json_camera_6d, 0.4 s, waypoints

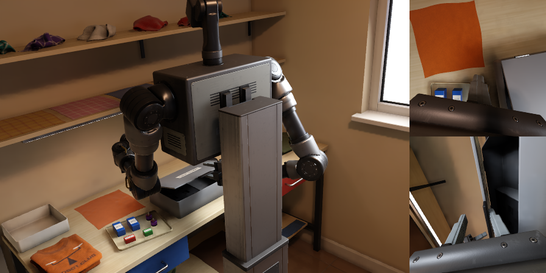R 12 152 1777, -71 -8 70, 17 95 27, 47. L -317 198 1765, -2 82 57, 94 -18 29, 0. Base. Camera 1746, -7 -93 -36
{"right": {"position": [0.012, 0.152, 1.777], "rotation": [0.686, -0.309, 0.658, 0.167, 0.948, 0.271], "gripper": 0.047}, "left": {"position": [-0.317, 0.198, 1.765], "rotation": [-0.342, -0.536, 0.771, 0.939, -0.182, 0.291], "gripper": 0.000}, "base": [0.000, 0.000, 0.000]}

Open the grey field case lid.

{"right": {"position": [0.010, 0.146, 1.777], "rotation": [0.686, -0.309, 0.658, 0.166, 0.948, 0.272], "gripper": 0.046}, "left": {"position": [-0.318, 0.200, 1.761], "rotation": [-0.350, -0.535, 0.769, 0.937, -0.184, 0.298], "gripper": 0.000}, "base": [0.000, 0.000, 0.000]}
